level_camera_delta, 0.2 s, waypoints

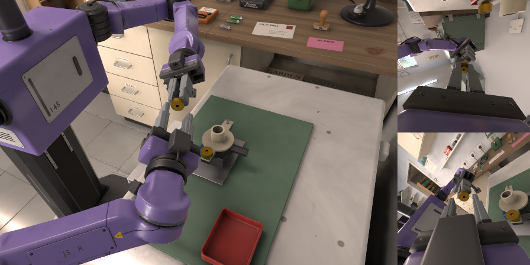R -66 384 424, 5 0 100, 82 58 -4, 40. L -64 385 479, -5 0 -100, 95 -31 -5, 15. Camera 582, -4 71 70, 100 5 0

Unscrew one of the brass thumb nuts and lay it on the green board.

R500502528498500500501 L500499500500500500485
